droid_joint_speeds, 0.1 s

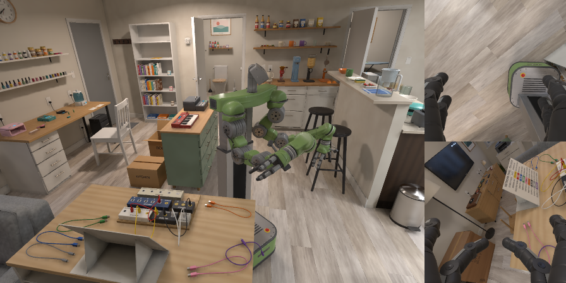R joints 3 29 59 50 -22 -149 -123, 508 -450 1237, -22 -90 -37, -68 42 -60, 126, tips 18 -83 142, 18 82 143, -18 18 146, -18 -18 146. L joints 34 -39 92 65 75 -165 132, 362 385 907, 0 0 -100, 0 -100 0, 126, tips 18 74 147, 18 -74 147, -18 -74 147, -18 74 147. Torso joints 662. Base. Camera 1052 -1076 1775, -73 54 -43, 61 79 -4

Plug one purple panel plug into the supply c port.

[0.05, -0.23, -0.21, 0.17, 0.85, -0.36, 2.00, 0.00, 0.000, 0.000, 0.000, 0.000, 0.000, 0.000, 0.000, 0.000, 0.000, 0.000, 0.000, 0.000, 0.00, 0.00, 0.00, 0.01, 0.00, 0.00, 0.00, 0.00, 0.000, 0.000, 0.000, 0.000, 0.000, 0.000, 0.000, 0.000, 0.000, 0.000, 0.000, 0.000, 0.000, 0.000, 0.000, 0.00]
